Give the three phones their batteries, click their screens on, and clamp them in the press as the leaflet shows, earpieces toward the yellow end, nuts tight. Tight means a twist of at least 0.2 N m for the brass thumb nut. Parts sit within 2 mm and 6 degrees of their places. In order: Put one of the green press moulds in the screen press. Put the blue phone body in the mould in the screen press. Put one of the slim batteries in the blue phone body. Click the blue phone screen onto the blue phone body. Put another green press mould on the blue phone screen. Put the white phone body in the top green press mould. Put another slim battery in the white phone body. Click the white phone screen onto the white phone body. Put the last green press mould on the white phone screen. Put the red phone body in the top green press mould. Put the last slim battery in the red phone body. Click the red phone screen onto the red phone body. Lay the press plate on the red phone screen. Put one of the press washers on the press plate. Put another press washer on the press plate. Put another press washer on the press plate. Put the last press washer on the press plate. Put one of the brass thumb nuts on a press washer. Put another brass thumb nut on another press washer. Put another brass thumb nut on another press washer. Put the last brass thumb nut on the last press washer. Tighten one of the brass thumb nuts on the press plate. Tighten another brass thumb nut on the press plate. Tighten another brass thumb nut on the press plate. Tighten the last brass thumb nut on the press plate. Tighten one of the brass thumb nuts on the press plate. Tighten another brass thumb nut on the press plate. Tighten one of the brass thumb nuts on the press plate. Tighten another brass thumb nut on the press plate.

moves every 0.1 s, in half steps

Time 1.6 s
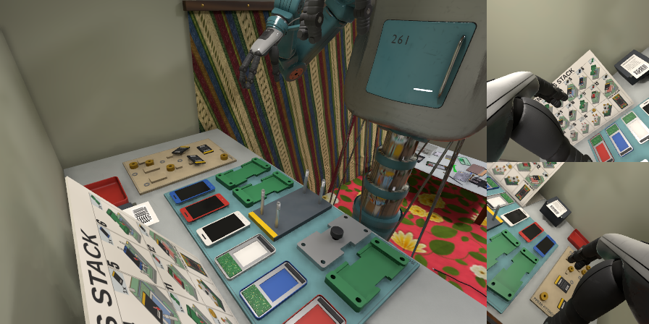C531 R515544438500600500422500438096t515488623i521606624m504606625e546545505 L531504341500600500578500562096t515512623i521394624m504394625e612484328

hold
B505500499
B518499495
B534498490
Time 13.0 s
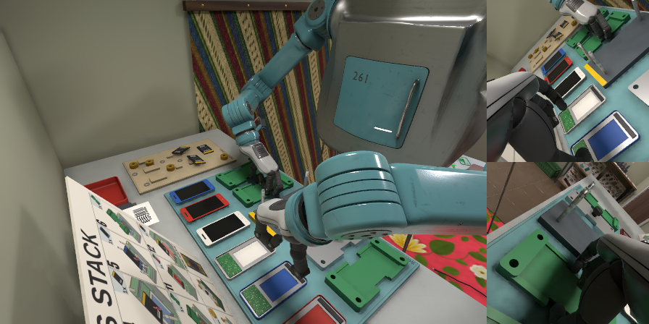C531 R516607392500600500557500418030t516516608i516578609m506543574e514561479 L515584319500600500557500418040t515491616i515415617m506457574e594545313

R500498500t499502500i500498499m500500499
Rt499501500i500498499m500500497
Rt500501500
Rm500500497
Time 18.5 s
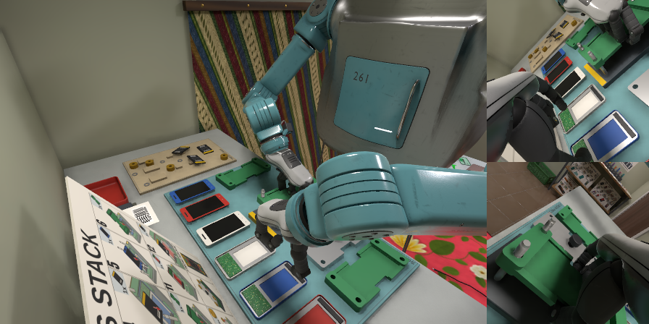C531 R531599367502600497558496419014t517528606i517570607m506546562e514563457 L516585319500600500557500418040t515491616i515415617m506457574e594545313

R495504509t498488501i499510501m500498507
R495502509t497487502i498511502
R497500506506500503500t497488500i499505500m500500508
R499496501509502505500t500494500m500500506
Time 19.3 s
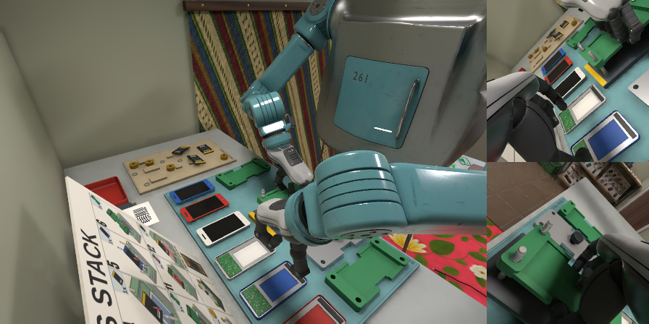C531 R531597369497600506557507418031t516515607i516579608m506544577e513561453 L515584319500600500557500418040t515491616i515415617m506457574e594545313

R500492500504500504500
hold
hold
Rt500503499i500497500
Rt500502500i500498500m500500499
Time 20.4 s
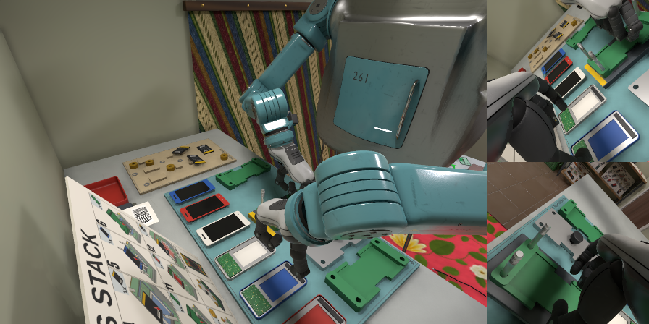C531 R531596369495600508557509418026t516518606i516576608m506544575e512561452 L515584319500600500557500418040t515491616i515415617m506457574e594545313

R500478500i500499500 L500514500
R500450500 L500530500
R499418501500502500500 L499546499
R495400506499506499500 L499552499
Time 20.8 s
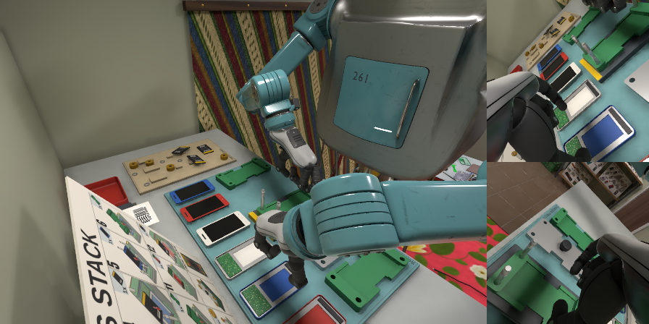C531 R530583369495600507556509417026t516518606i516575608m506544575e510558450 L515591319500600500557500418040t515491616i515415617m506457574e594546314

R469410531497514497500 L500546500
R441438559497522497500e476486556 L500536500
R422468580496526496500 L500520500
R414490586494526497500 L500508500
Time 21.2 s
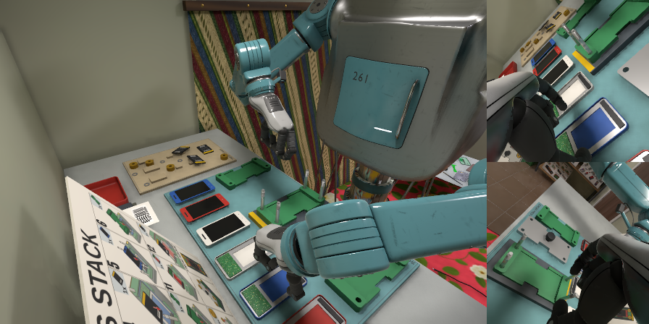C531 R517571382498600504542504409026t516518606i516575608m506544575e504554461 L515598319500600500557500418040t515491616i515415617m506457574e594548316

R414500586494524497500
R420502582494522497500
R434502567496518499500
R454500547497514500500
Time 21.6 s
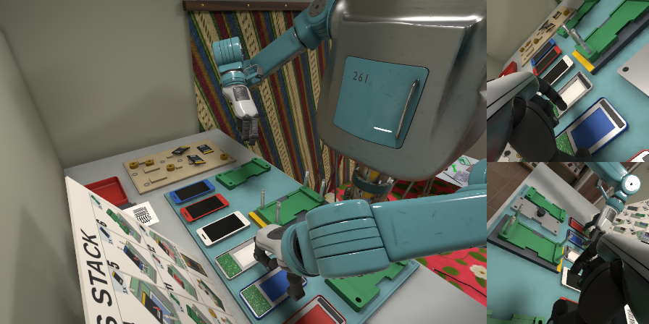C531 R502571397500600500528500404026t516518606i516575608m506544575e504551482 L515598319500600500557500418040t515491616i515415617m506457574e594548316

R476500524
hold
hold
hold
R500500500 L499512499
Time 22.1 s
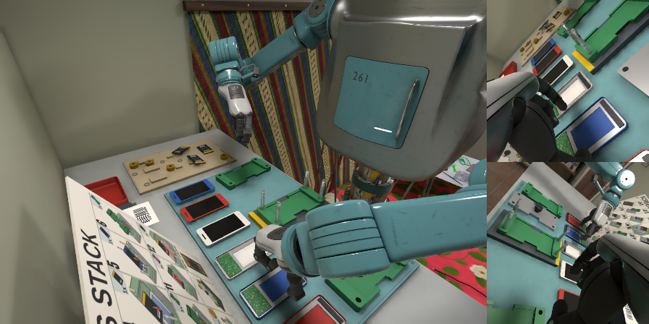C531 R500571399500600500526500403026t516518606i516575608m506544575e505550486 L515598319500600500557500418040t515491616i515415617m506457574e594548316

L499524499
L500530500
L500528500
L500520500
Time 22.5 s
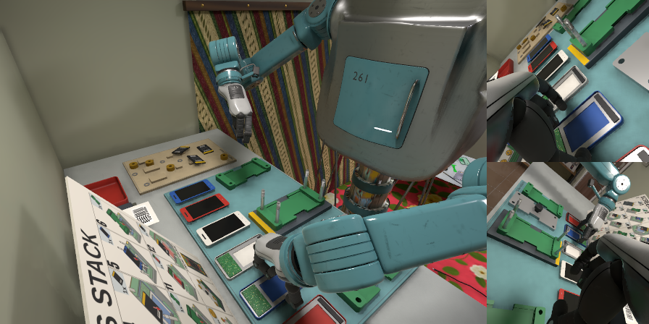C531 R500571399500600500526500403026t516518607i516575608m506544575e505550486 L515603319500600500557500418040t515491616i515415617m506457574e593549318

L500514500t500499499i500501499
L499510501t500496500i500503500m500500499
L500508500t500499498i500501498m500499500
L500504500t500498500i500502500m500500499
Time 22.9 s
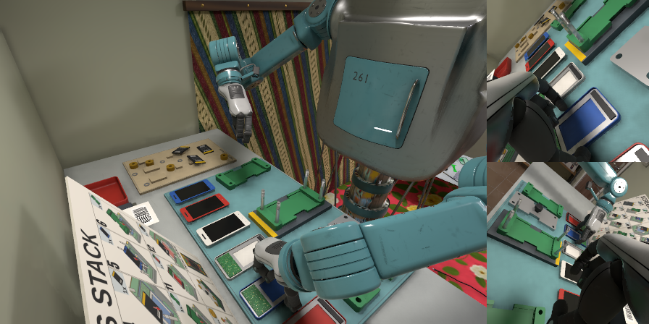C531 R500571399500600500526500403026t516518606i516575608m506544575e505550486 L515605319500600500557500418038t516490615i516417617m506456574e592549319

Lt500495500i500505500m500500497
Lt500494499i500506499
Lt501489498i501510498m500500497
Lt501483497i502516496m500500497
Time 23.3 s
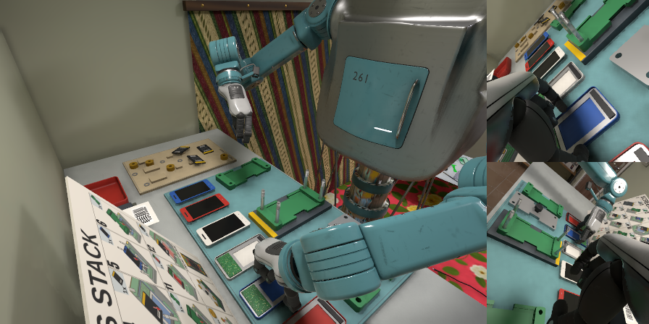C531 R500571399500600500526500403026t516518606i516575608m506544575e505550486 L515606319500600500557500418034t516487614i515420616m506456570e592550319

Lt501482497i502518496m500500497
Lt501482497m500500497
Lt501485497i502514496m500500497
Lt501488497i502510497m500500497
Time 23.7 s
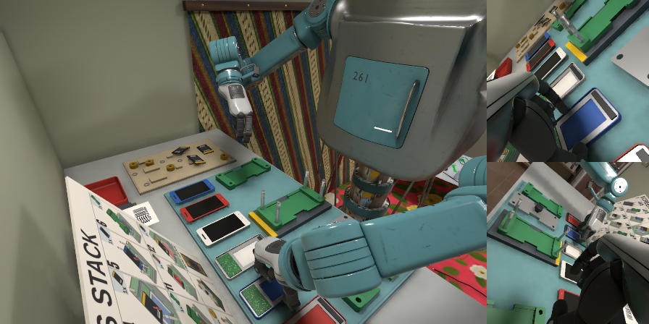C531 R500571399500600500526500403026t516518606i516575608m506544575e505550486 L515605319500600500557500418031t516485614i516423615m506456566e592549319

Lt501487497i502511497m500500497
hold
Lt500486497i501513496m500499499
Lt500485497m500499499
Lt501484496i502514495
L501496501
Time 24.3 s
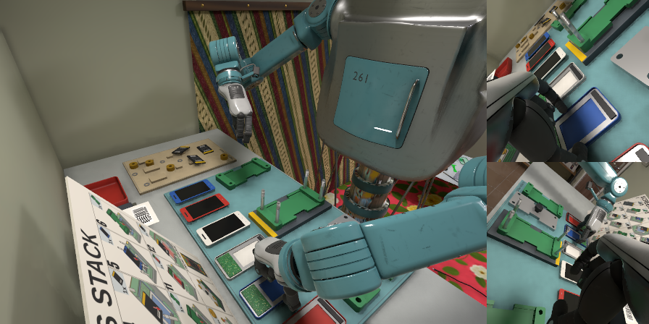C531 R500571399500600500526500403026t516518607i516575608m506544575e505550486 L515605319500600500557500418032t516485613i516422614m506455564e592549319

L501480501
L500448500501500499500
L499416499503500497500
L500396506501500496500
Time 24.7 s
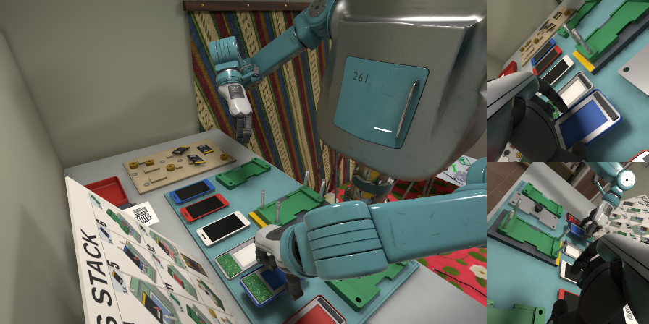C531 R500571399500600500526500403026t516518606i516575608m506544575e505550486 L515595319501600501557500418032t516485613i516422614m506455563e593547316

L507388520503500494500
L515406546504500496500
L528446582504500496500
L536480609504500496500
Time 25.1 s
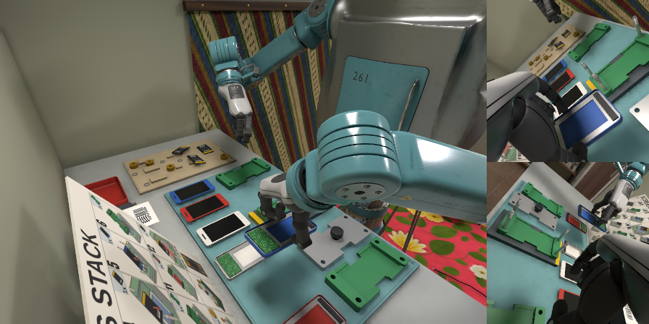C531 R500571399500600500526500403026t516518607i516575608m506544575e505550486 L518577329504600502557500418032t516485613i516422614m506455563e595546314

L540494620504500496500
L540498620504500496500e516532518
L540500620505500494500
L536518609
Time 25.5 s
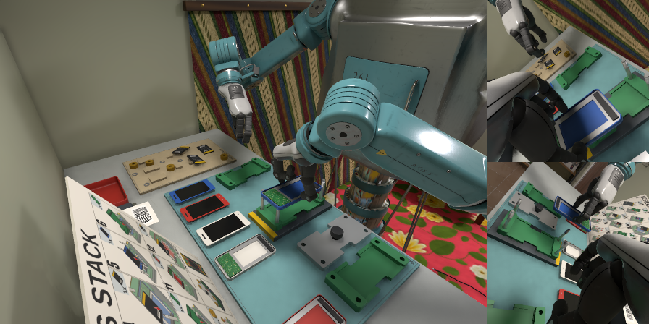C531 R500571399500600500526500403026t516518607i516575608m506544575e505550486 L526576354507600504558500418032t516485613i516422614m506455563e599553318

L530550592504502496500
L519572563
L508582529
L502572507503500500500
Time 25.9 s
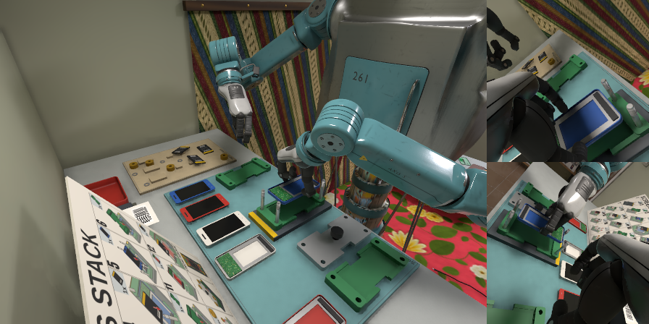C531 R500571399500600500526500403026t516518607i516575608m506544575e505550486 L530589368509599506557500418032t516485613i516422614m506455563e602561324

L501552499
L501528499
L500510500
L500502500
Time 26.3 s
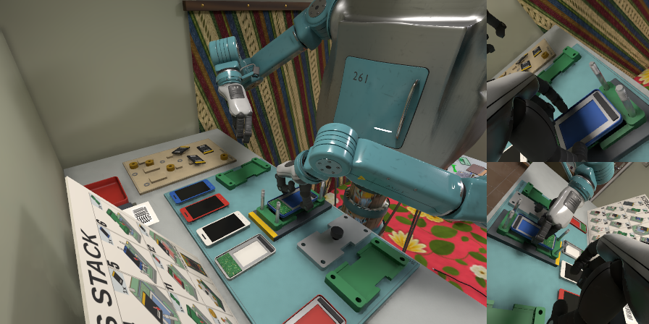C531 R500571399500600500526500403026t516518606i516575608m506544575e505550486 L531596368509599507557501418032t516485613i516422614m506455563e604563325

hold
hold
L497502500
L497504500499498501500
L497508500
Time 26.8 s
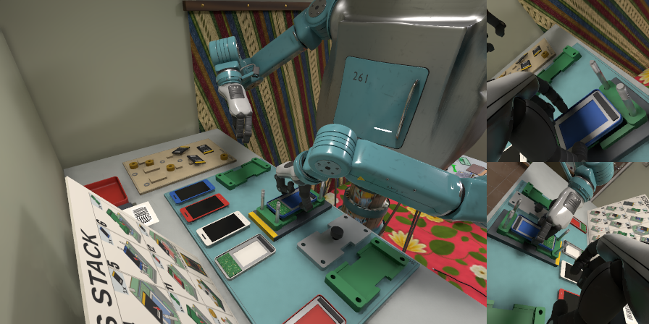C531 R500571399500600500526500403026t516518606i516575608m506544575e505550486 L530597368509599507557501418032t516485613i516422614m506455563e605563325

L500512500
L500514500
L500514500
hold
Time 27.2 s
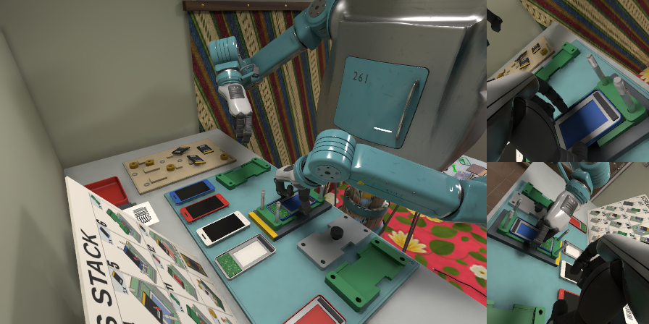C531 R500571399500600500526500403026t516518606i516575608m506544575e505550486 L530600368509599507558500418032t516485613i516422614m506455563e605564326

hold
hold
R486500512503486500500 Lt500492498i500508498
R471500523504468501500 Lt500499500i500501500
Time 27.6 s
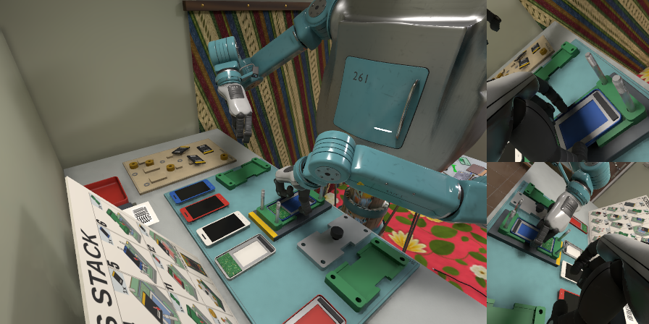C531 R499571400500600501530501405026t516518606i516575608m506544575e504549486 L530600368508599507558500418032t516485613i516422614m506455563e605564326

R454500539507448504500 L500496500t500501502i500499502
R441500550509432505500 L500490500i500498504
R435500557509422505500 L500470500t500502503
R432500560509418508500 L500446500t500504502i500497501m500501505
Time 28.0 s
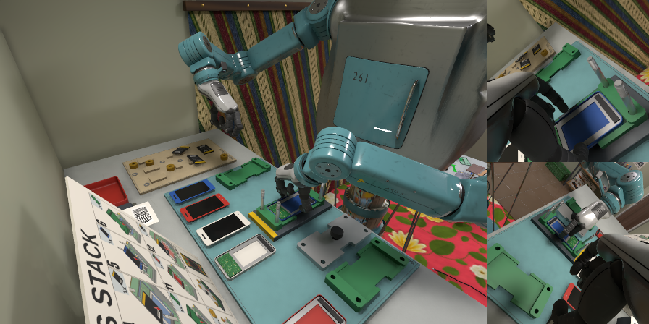C531 R487572409495600504569507428026t516518607i516575608m506544575e499543483 L530597368508599506558501418034t516486615i516420618m506455563e605563325

R431504561508416510500e464442483 L500414500500496500500i500497500m500500506
R431512561506416511500e463426493 L503392494499492501500t499503500i499496499m500500506
R432524563505416513500e470430497 L517400467497486503500m500500506
R438538560502416513500e481452494 L531422433496480504500m500501505
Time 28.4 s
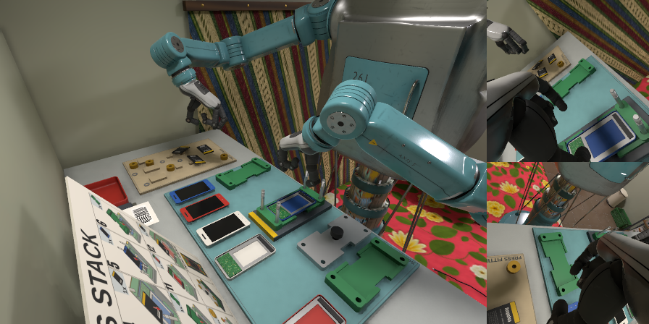C531 R472574422485599502597515481026t516518607i516575608m506544575e492530480 L531577366506600506562500422039t515490616i515416617m506456571e602558320

R446554551499416513500e491480492 L544458404496476504500t500501500
R457570542498416514500 L550486389496474504500
R470580530496420513500 L552500383494476503500
R481582518496426510500 L551500390494478503500
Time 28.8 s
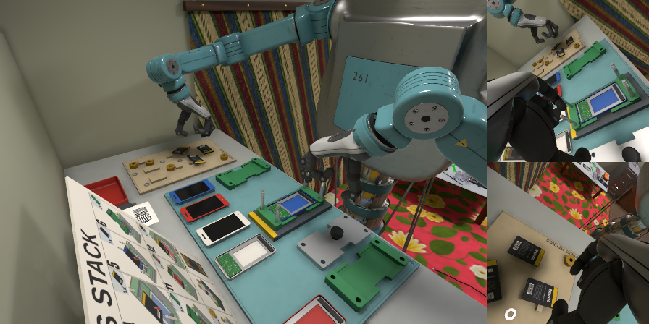C531 R462588431479597489589523539026t516518606i516575608m506544575e491529479 L542571344502600503575501434040t515491616i515416617m506457574e619554310

R490570508496450507500 L541500410494482503500
R497554503499474504500 L528502436496486502500
R500530500 L514502467
Le506502503
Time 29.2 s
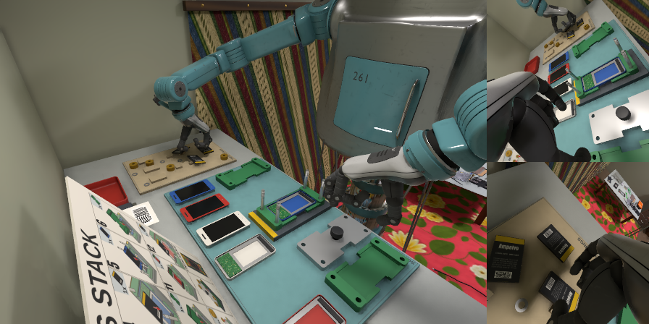C531 R460599432480597483576526559026t516518606i516575608m506544575e492533478 L548571329500600501582500443040t515491616i515416617m506457574e631551306

R500502500499500501500
hold
R500500500
R501500499
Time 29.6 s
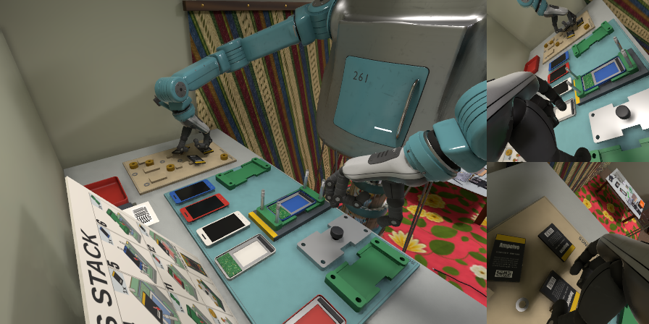C531 R460600432480596482576527559026t516518606i516575608m506544575e492532478 L548571329500600500582500442040t515491616i515416617m506457574e631552307

R503512500501500501500
R506524503
R503528500501500501500
R499526499
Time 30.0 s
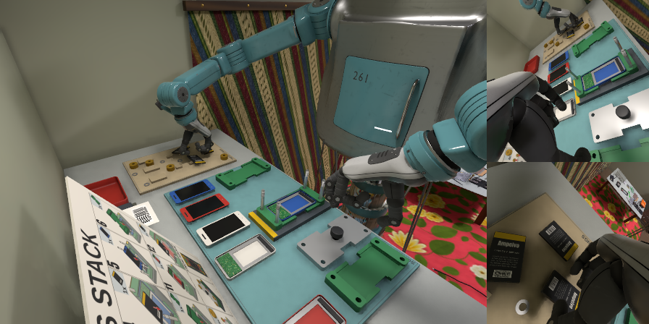C531 R461604432479596483576527559026t516518606i516575608m506544575e493534478 L548571329500600500582500442040t515491616i515416617m506457574e631552307

R497520497
R497514497
hold
R499504499500500503500 L500500500
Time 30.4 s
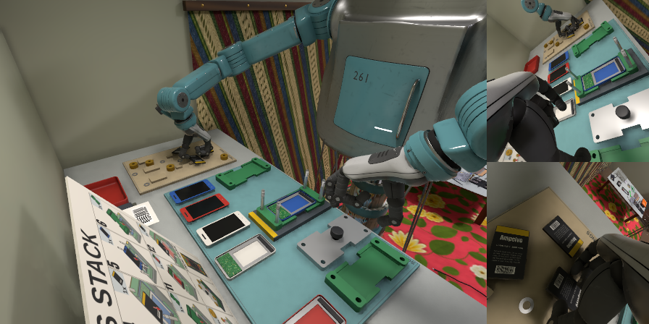C531 R461606432479596483576527559026t516518606i516574607m506544575e493535476 L549571329500600500582500442040t515491616i515416617m506457574e631552307

Ri500501501
Rt501505500i501495501
Rt501511500i501490501
Rt500501500i500499500m500500499
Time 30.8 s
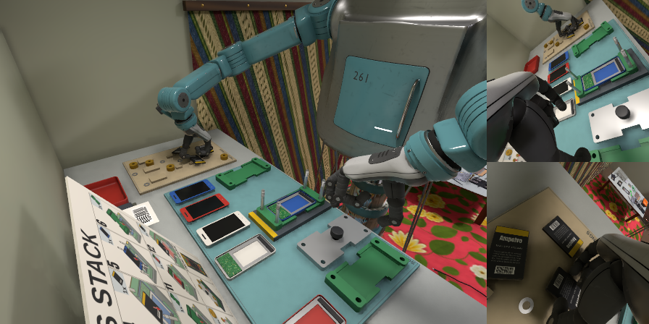C531 R461606432478596484576527559020t517522607i517571607m506544575e493535476 L549571329500600500582500442040t515491616i515416617m506457574e631552307

Rt500502499i500498499m500500497
Rt500503498i500497498
Rm500500497
Rt501504499i501496500m500500497
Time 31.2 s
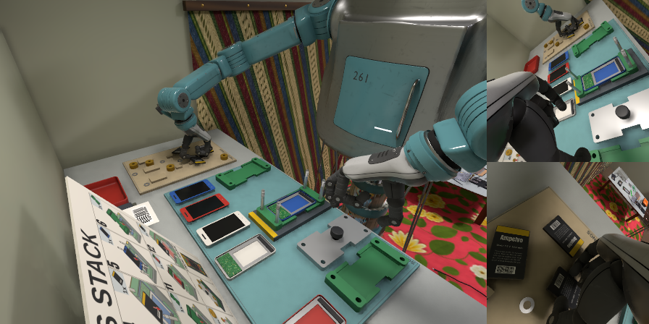C531 R461606432478596484576527559020t516522606i517571607m506544572e493535476 L549571329500600500582500442040t515491616i515416617m506457574e631552307

Rm500500497
Rt500505499m500500497
Ri500495499m500500497
hold
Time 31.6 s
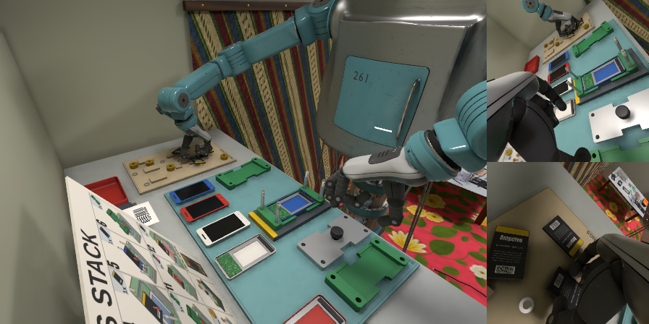C531 R461606432478596484576527559020t517523607i517571607m506544568e493535476 L549571329500600500582500442040t515491616i515416617m506457574e631552307

Rm500500497
hold
Rm500500497
hold
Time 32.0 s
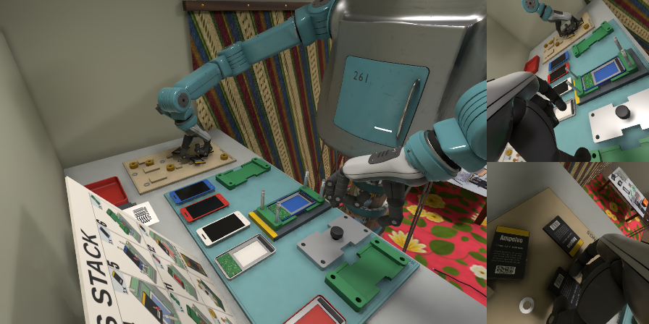C531 R461606432478596484576527559020t517523607i517571607m506544565e493535476 L549571329500600500582500442040t515491616i515416617m506457574e631552307

R499494499
R499478499500502500500
R503450494501512499500
R509422490503528497500
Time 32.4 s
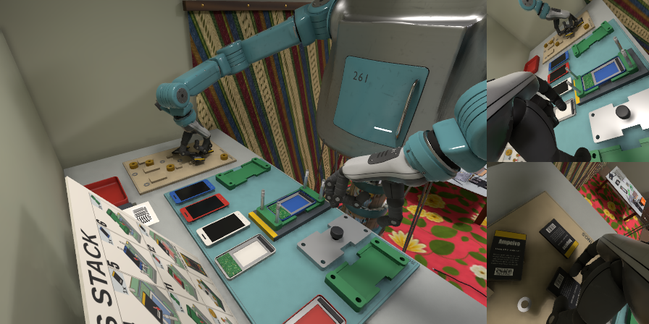C531 R461601431478596485578527557020t517523607i517571608m506544563e493534477 L548571329500600500582500442040t515491616i515416617m506457574e631552307

R523406478503540494500e487466505
R542404463504546493500e484456499
R560418446504550490500e484458491
R577440433504552490500e489476485
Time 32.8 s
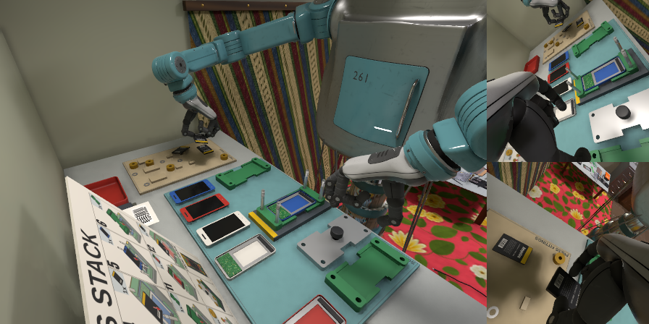C531 R469582424478597494593522529020t517523607i517571608m506544563e490525477 L548571329500600500582500442040t515491616i515416617m506457574e631551307

R588466424504552490500e496500478
R592486419501550490500e500516473
R595496416499550489500e503522473
R597500418499552489500e504524474
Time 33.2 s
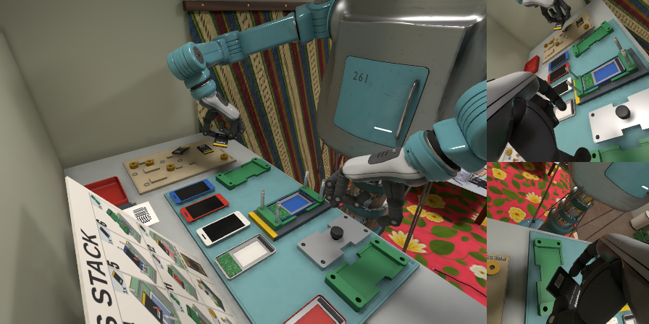C531 R488577408484599503598516494020t517523607i517571608m506544563e490527472 L548571329500600500582500442040t515491616i515416617m506457574e631552307

R595502419498552490500e509532473
R595502419497550489500
R594502418495552490500
R594502418495552490500
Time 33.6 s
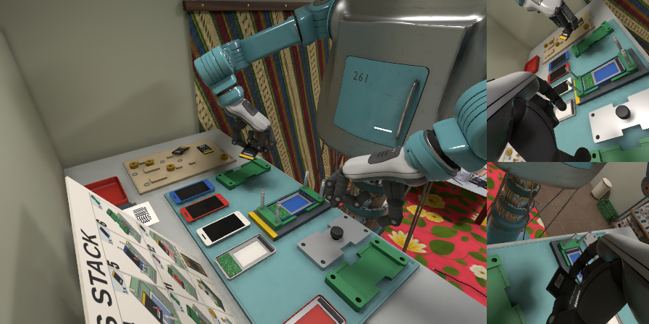C531 R509577392492599507590510457020t517523607i517571608m506544563e491533466 L548571329500600500582500442040t515491616i515416617m506457574e631552307

R595502419492552490500
R595502419492550490500
R587522428493548493500
R568556443493544493500
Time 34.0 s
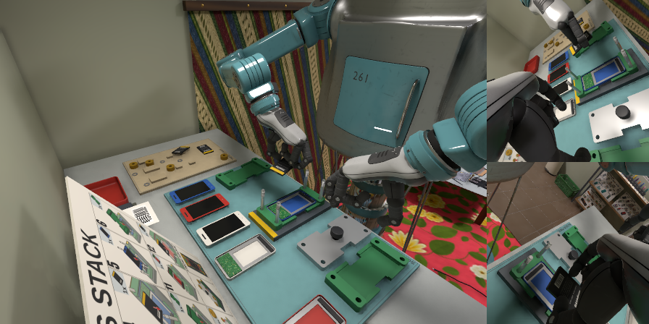C531 R528579376500600505569504428020t517523607i517571608m506544563e495540458 L548571329500600500582500442040t515491616i515416617m506457574e631552307

R544582464494532495500
R519588485494516497500
R507576495
R503552500
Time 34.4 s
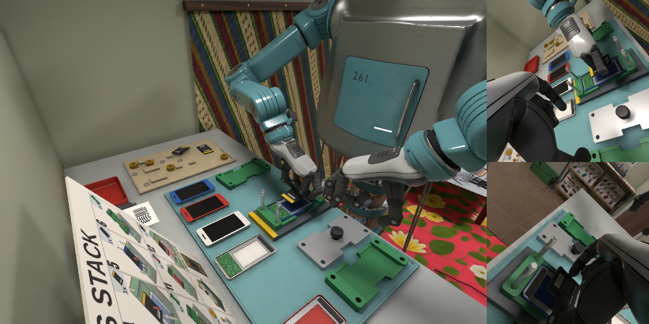C531 R534596371503600502558500418020t517523607i517571608m506544563e501550458 L548571329500600500582500442040t515491616i515416617m506457574e631552307

R500530500500500500500
hold
hold
hold
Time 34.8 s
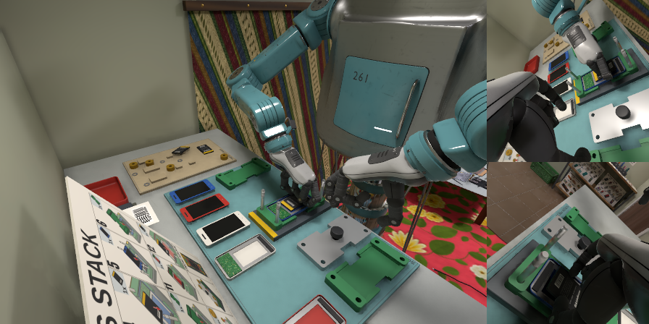C531 R534600371503600502558500418020t517523607i517571608m506544563e502551458 L548571329500600500582500442040t515491616i515416617m506457574e631552307

R501500501496500507500
R501500501492498515500
R503500500491498516500
R503500500492498515500
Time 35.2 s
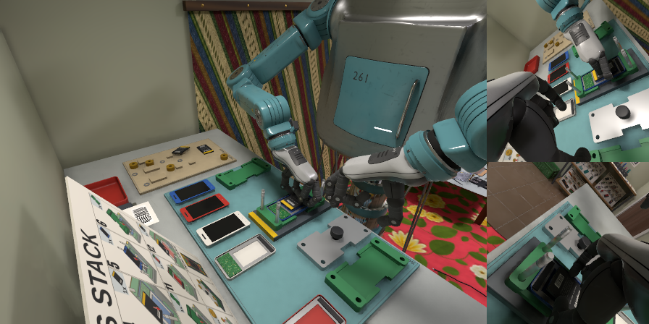C531 R534599371495600497558501419020t517523607i517571608m506544563e502551460 L548571329500600500582500442040t515491616i515416617m506457574e631552307

hold
R501500501
hold
hold
